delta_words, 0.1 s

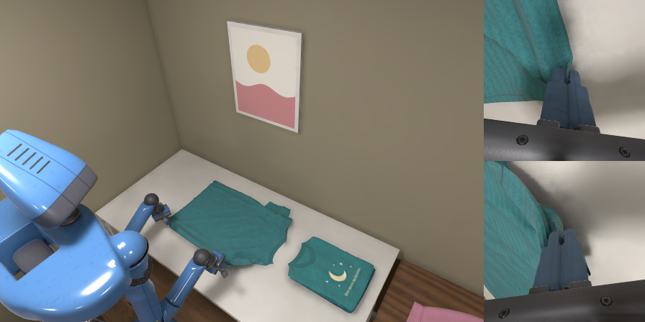R -199 1396 904, 29 88 38, -53 48 -70, 4. L -538 1438 1231, 13 98 17, -91 19 -38, 4. Base. Camera 2286, -5 64 77, 100 8 0

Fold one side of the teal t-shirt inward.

R left 10 down 23 near 15 tipnear 3 tipleft 2 close 4 L left 3 down 5 near 3 cw 4 tipleft 1 close 4 B500500500
